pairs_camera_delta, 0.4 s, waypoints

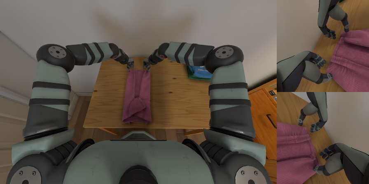R 64 -178 704, 2 53 85, -40 -77 50, 33, tips 12 16 105, 18 62 105, 4 63 105, -11 63 102. L -60 -182 710, -1 54 84, -44 76 -49, 34, tips 12 -16 105, 18 -63 106, 3 -63 106, -11 -63 102. Base. Head 0 60. Camera 563, 0 -49 -87

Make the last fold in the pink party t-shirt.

R: position x=+4 y=+13 z=+18 grip=-1 thumb thumb_x=+0 thumb_y=-1 thumb_z=+0 index index_x=+0 index_y=+0 index_z=+0 middle middle_x=+0 middle_y=+0 middle_z=+0 ring ring_x=+0 ring_y=-1 ring_z=+0 | L: position x=+2 y=+12 z=+16 rotation rx=+0.0 ry=-0.2 rz=-0.4 grip=+1 thumb thumb_x=+0 thumb_y=+0 thumb_z=+0 index index_x=+0 index_y=+1 index_z=+0 middle middle_x=+0 middle_y=+0 middle_z=+0 ring ring_x=+0 ring_y=+0 ring_z=+0 | base forward=+0 left=+0 turn_left=+0.0
